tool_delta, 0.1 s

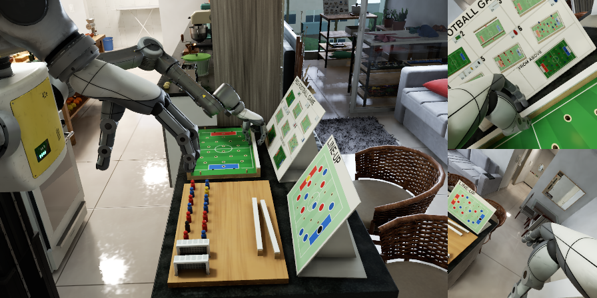R -121 247 471, 0 100 0, 100 0 0, 104, tips 9 -10 133, 25 112 135, 7 113 135, -11 113 131. L 96 684 1404, 2 100 -1, -100 2 -1, 21, tips 15 -32 134, 25 -69 135, 7 -69 135, -11 -43 71. Base. Camera 730, -2 45 89, 100 5 0

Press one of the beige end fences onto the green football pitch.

R500500500 L507499469500500499499t500500500i500500500m500500500r500500499 B500500500
